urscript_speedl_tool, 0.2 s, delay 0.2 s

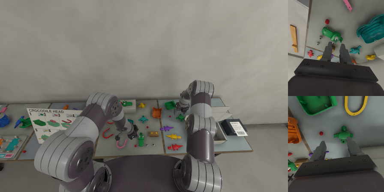R 299 812 512, 0 100 0, 99 0 10, 67. L -57 790 318, 30 94 13, -38 -1 92, 27. Base. Head -2 49. Camera 897, 0 76 65, 100 0 0

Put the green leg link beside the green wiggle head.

speedl(in_tool([0.005, 0.053, 0.024, 0.00, 0.01, 0.19]), a=5) # right
rq_move(73) # right
speedl(in_tool([0.150, 0.062, -0.106, -0.27, -0.07, -0.68]), a=5) # left
rq_move(182) # left
set_base([0.000, 0.000, 0.00])
set_head([0.00, 0.00])
